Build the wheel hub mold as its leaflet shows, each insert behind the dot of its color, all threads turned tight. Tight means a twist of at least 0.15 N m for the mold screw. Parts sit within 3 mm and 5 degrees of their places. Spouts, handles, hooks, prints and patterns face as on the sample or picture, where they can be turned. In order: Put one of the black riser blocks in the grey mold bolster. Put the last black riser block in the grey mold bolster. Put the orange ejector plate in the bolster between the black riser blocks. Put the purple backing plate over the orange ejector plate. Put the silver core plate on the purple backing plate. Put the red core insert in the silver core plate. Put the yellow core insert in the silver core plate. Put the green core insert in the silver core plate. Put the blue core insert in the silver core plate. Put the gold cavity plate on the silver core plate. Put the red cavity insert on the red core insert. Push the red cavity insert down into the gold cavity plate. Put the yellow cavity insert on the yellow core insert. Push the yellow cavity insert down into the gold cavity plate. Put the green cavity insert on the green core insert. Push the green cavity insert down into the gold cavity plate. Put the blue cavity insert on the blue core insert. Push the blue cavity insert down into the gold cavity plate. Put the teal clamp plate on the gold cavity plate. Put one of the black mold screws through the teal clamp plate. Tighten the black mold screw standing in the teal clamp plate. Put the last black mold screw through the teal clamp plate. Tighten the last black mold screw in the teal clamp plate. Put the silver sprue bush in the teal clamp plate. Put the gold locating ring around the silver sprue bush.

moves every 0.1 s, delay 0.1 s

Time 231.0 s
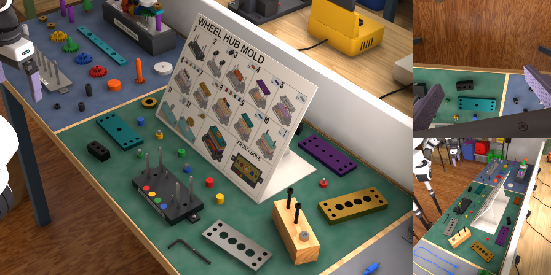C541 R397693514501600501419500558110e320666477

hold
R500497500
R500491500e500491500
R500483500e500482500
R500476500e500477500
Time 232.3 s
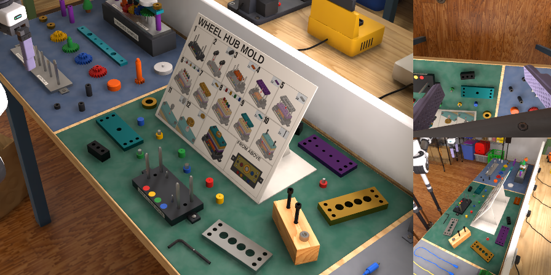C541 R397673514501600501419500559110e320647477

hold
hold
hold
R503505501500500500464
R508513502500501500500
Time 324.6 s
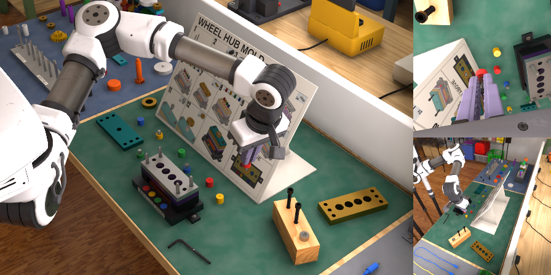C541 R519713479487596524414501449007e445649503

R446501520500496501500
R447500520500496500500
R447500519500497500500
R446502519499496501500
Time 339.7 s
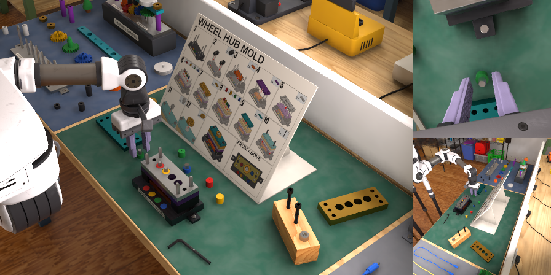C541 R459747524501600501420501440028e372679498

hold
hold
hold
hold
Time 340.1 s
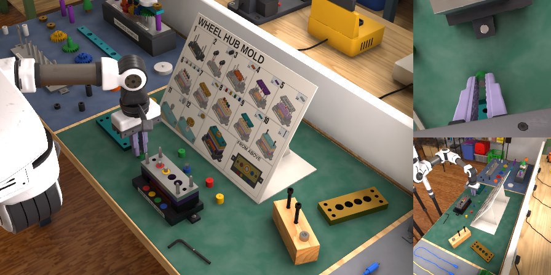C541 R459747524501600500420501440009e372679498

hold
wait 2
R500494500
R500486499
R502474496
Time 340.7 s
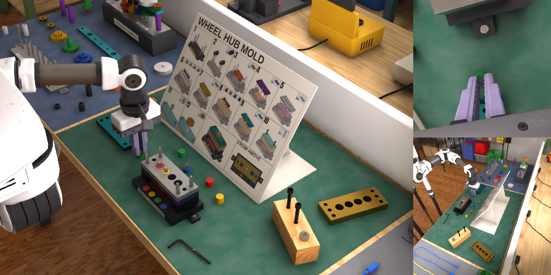C541 R459746524501600501420501440009e372679498

R505465491
R510460483e507483502
R515460474500500501500
R519462468
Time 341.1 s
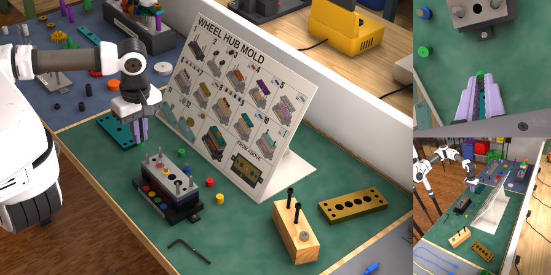C541 R461732520501600501420501440009e372672498

R520465466
R522472462499500500500
R524480459
R527492457
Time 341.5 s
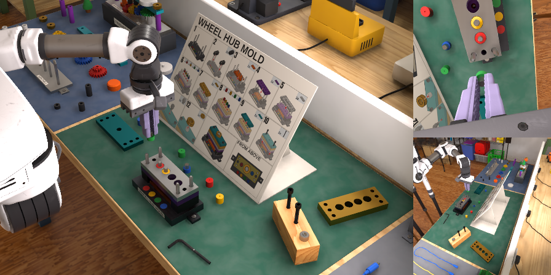C541 R470718505500600501420501440009e379663500

R526503458
R519519469
R511530483
R505528493
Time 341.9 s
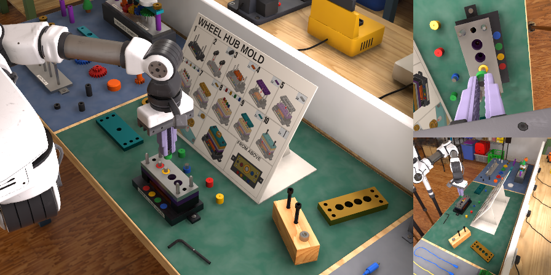C541 R480719488500600500420500440009e390660505

R501519498500500499500
R500509500
hold
hold
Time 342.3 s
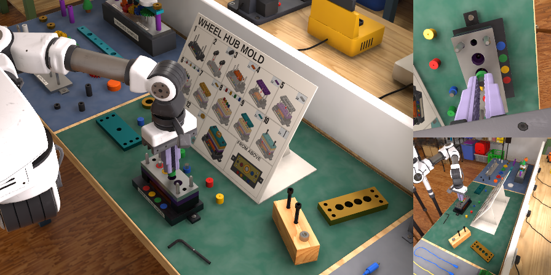C541 R481727487501600500420501440009e392664506

R500504500
R500507501
R500507501
R500505500
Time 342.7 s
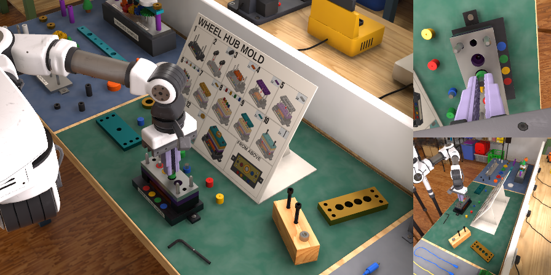C541 R481729487501600500420501440009e392665506

hold
hold
hold
R500503500
R500505500
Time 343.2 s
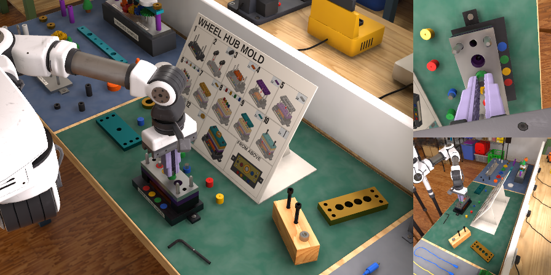C541 R481730487501600500420501440009e392665506

R500507500
R500509500
R500510500
R500509500
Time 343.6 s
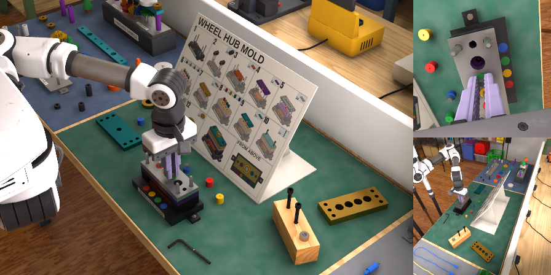C541 R481732487501600500420501440009e392666507

hold
R500506500
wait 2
R500503500
R500500500500500500513
hold
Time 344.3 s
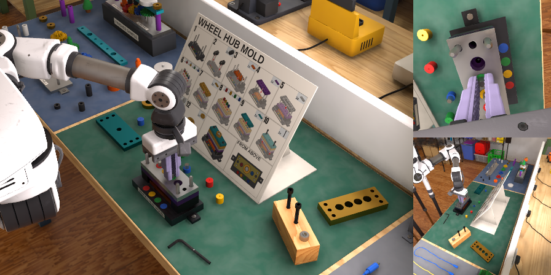C541 R481733487501600500420501440009e392667507

hold
hold
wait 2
R500499500
R500494500
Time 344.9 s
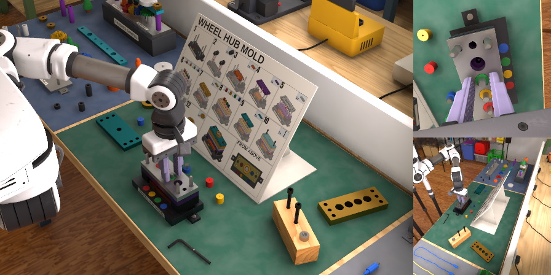C541 R481733487501600500420501440022e392667507

R500488501500501500506
R501480505500503500500
R502473508499506500500
R504469513500511501500
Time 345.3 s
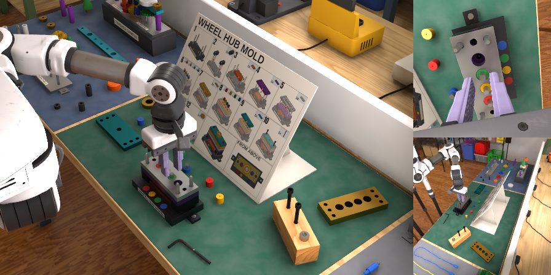C541 R481728488501600500419501442024e392664506

R506470518500516501500
R507475521500518500500
R507482521499519500500
R506495519500519500500
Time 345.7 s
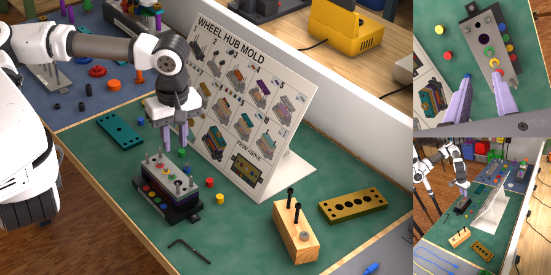C541 R483715495501600500408501460028e393661506

R506508518500518500500
R506522517500518500500
R506531517500518500500
R506535516501518500500
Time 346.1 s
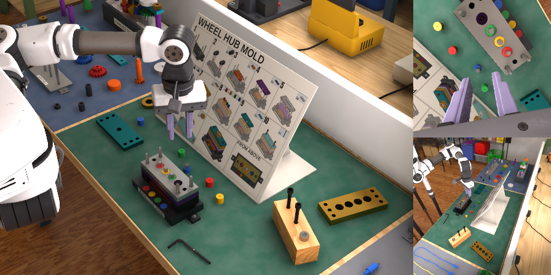C541 R486718502500600499401500486028e395666508

R505535515501517500500
R504533512500514500500
R503529508500509499500
R502522504501505499500
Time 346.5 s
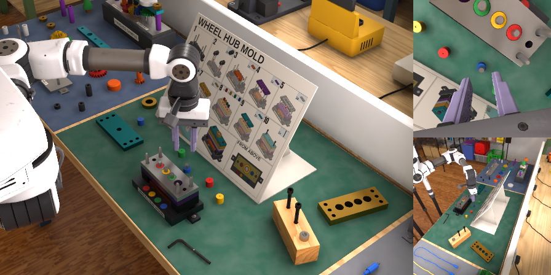C541 R488732509500600500401500510028e397674509

R501515502
R501508500
hold
hold
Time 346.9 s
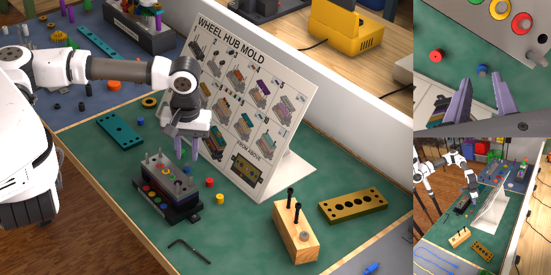C541 R489739510501600501401501515028e398678510

hold
R499503500
R499507501
R500512501
R500515500
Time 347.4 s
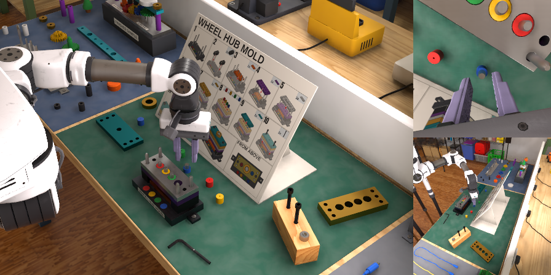C541 R488741510501600501401500515028e397679510

R500514499
R500510500
hold
R500501500500499500500
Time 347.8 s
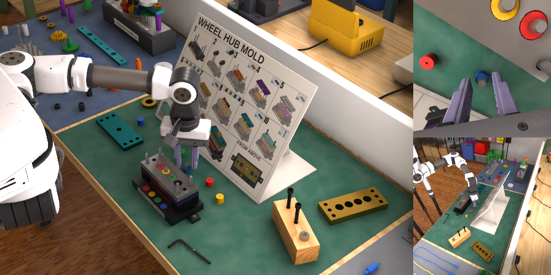C541 R488746510501600501401501515028e398681510

R500500500500499500472
hold
hold
hold
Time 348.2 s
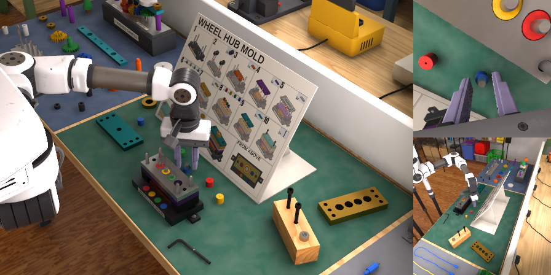C541 R488747510501600501401501514028e398681510

hold
hold
hold
hold
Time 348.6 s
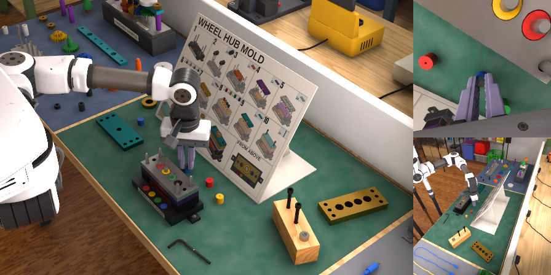C541 R488747510501600501401501514010e398681510

hold
hold
R500493500
R500485499
R499473497500499500500
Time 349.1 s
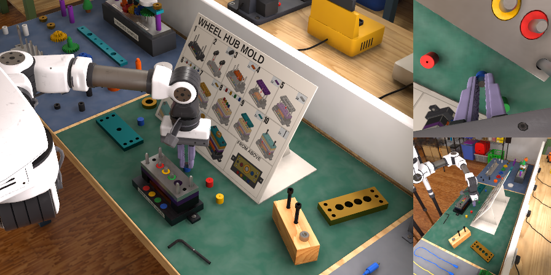C541 R488745510501600501401501514010e398681510

R499464494500497500500
R498464491500490500500
R498469489500484500500
R498470487500481500500
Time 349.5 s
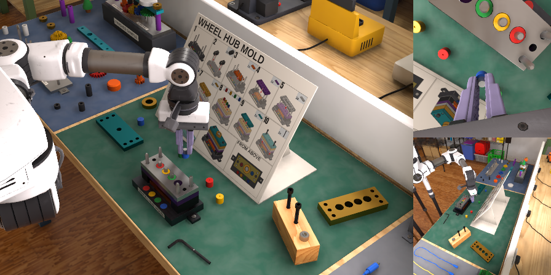C541 R488731507501600501400501504010e397674509

R497470484500480501500
R497473482499480501500
R497478480499480500500e500487497
R496483476500480500500e499488497
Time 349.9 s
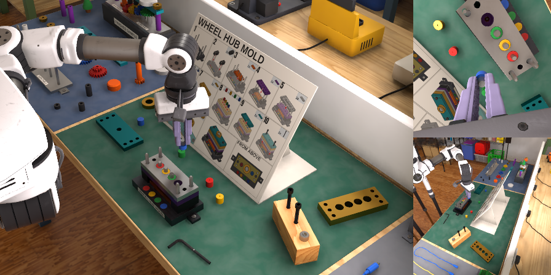C541 R487719500500600500403500475010e397666508

R496489471500480500500
R496496469500481500500
R496505472500482500500
R497518477499486500500
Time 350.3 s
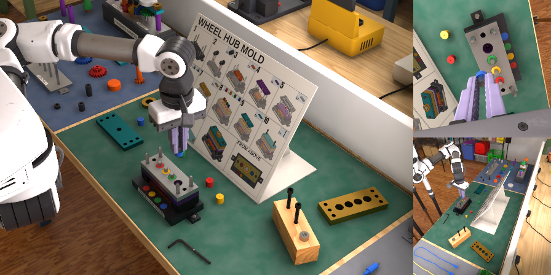C541 R485716488500600501414501449010e396660507

R498529483499492500500
R500528491
R500520497
R500510500500500499500
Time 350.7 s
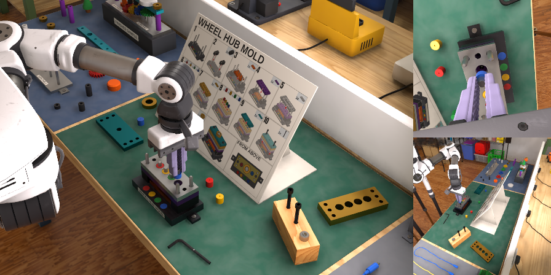C541 R484726482500600500420500440010e397662507

R500503500
hold
hold
R500503500
R500506500
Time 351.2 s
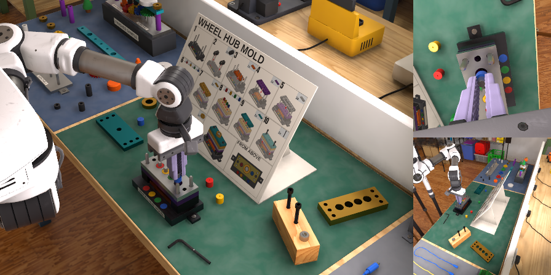C541 R484728482501600500420501440010e397664508

R500507500
R500505501
hold
hold
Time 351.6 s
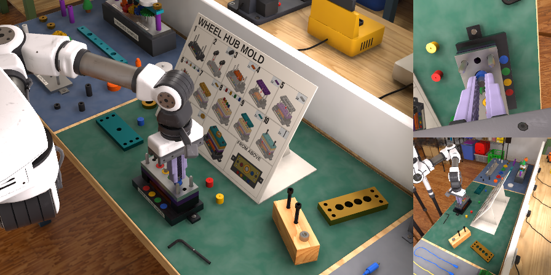C541 R484730482501600500420501440010e397665508

R500500500
hold
R500501500
R500503500
R500505500
R500507500
R500509500
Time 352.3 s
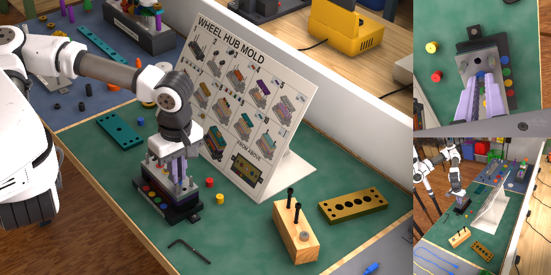C541 R484731482501600500420501440010e397665508

R500509500
R500509500
hold
hold
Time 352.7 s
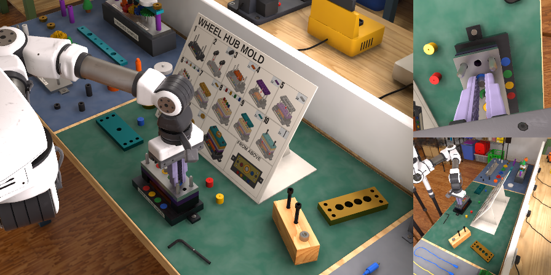C541 R484733482501600500420501440010e398666508

R500503500
R500500500500500501513
hold
hold
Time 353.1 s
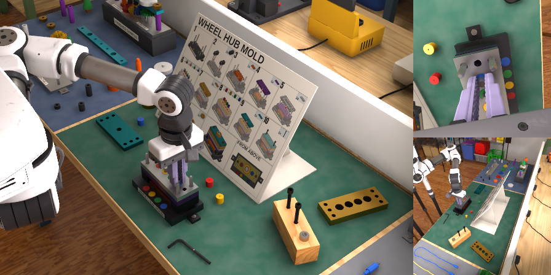C541 R484733482500600500420500440010e398666508

hold
hold
hold
R500499500
R500494500
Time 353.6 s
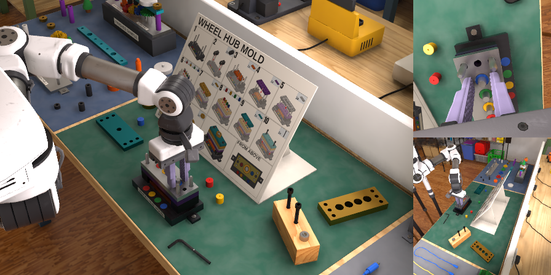C541 R484733482500600500420500440023e398666508

R500486500500500500540
R499475500500497500540
R499465500500494500540
R500455500500491500540
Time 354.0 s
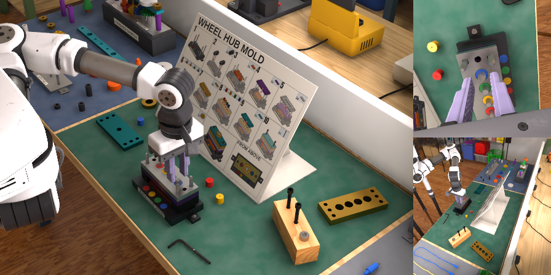C541 R484727482500600500421500439023e397663508

R501450500500488500537
R508449500500486500500
R517452500499485501500
R530465499499484501500e532484502
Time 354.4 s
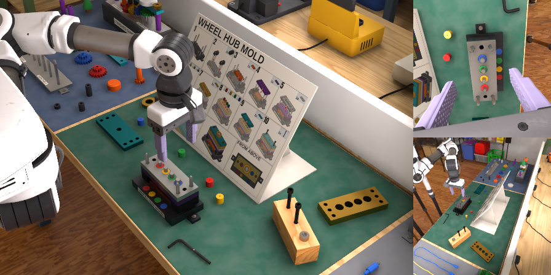C541 R486707482501600500432501427074e397652504

R540479498500483500500e544495507
R548491498501484500500e551495505
R553497499501485500500e555502505
R554500498500486500500e556509504
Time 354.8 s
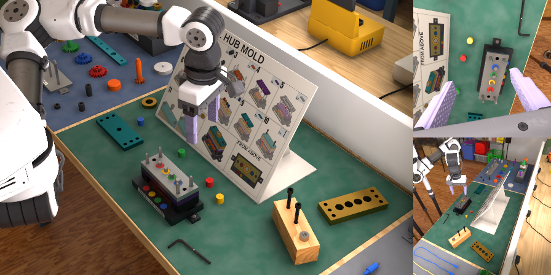C541 R501696481500600500452500413074e414647506

R554502498500487500500e555506499
R554504498500487500500
R554506497501486500500
R554510498501485499500
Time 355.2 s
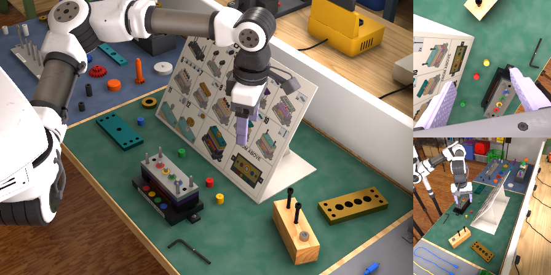C541 R524696480499600499470499405074e438649505

R553515498501485499500
R550522498500486500500
R548527498500486500500
R545532499501486499500
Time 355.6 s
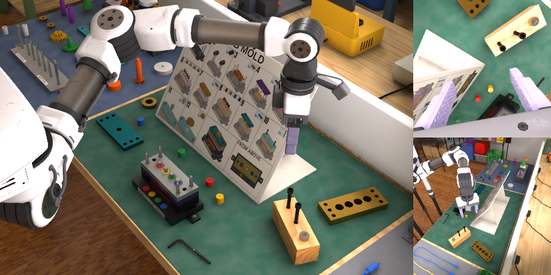C541 R546701479499600500491499400074e459651499

R543535499501486499500
R541538499501486499500
R540539499501486500500
R539540498500487500500
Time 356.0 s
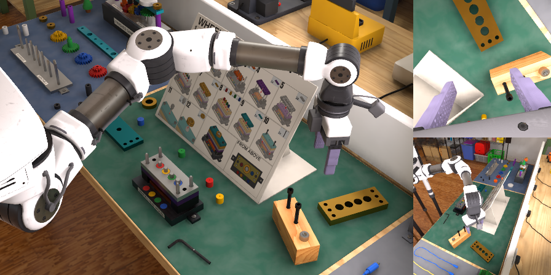C541 R565715478500600500512500401074e475659492

R538539498500487499500
R531537499501489499500
R523533500501492499500
R513527501501496498500
